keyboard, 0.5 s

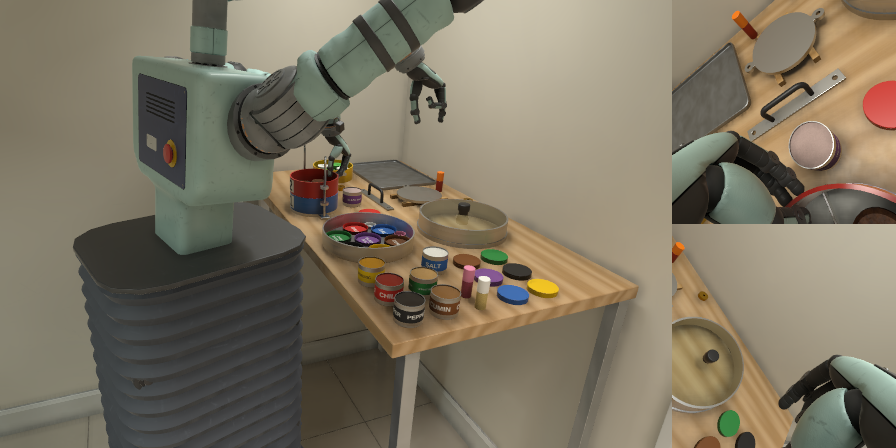R 202 197 1073, 8 98 -20, 92 0 39, 28, tips 12 11 105, 12 67 105, 6 36 62. L 5 415 1364, -30 92 -24, -69 -39 -62, 9, tips 13 -27 105, 20 -48 106, 6 -49 105. Base. Camera 503, 1 38 92, 100 -3 0

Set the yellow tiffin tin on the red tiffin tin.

L> d1 r20 w1 z3 index 0 -1 0
